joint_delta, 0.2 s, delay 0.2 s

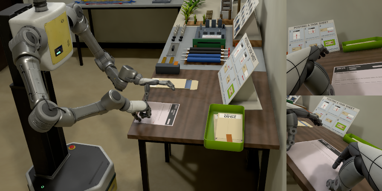R joints 37 51 -75 112 5 -35 79, 570 -89 24, 8 32 -94, 89 41 22, 18, tips 15 27 134, 16 76 136, 6 47 80, -11 43 71. L joints 12 23 -48 105 -31 -56 95, 606 84 34, 47 -34 -81, -87 -33 -37, 104, tips 6 40 114, 25 -142 112, 7 -142 113, -11 -143 108. Torso joints 712. Base. Camera 1071 -1498 1000, -29 82 -49, 95 29 -7

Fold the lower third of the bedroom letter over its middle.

R492495503490491505500514t498486501i500500500m500500500 L487519508490475543510500t500500500m499500500r500501501 T499
